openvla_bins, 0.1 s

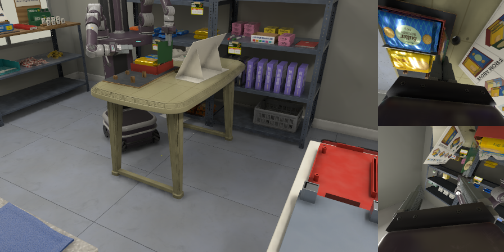R -374 -476 1893, 90 -14 41, -41 1 91, 90. L -148 -594 2210, -5 93 37, 89 21 -41, 6. Base. Camera 1370, 1 -90 -45

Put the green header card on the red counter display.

128 128 128 128 128 128 244 128 129 129 128 128 128 1 128 128 128
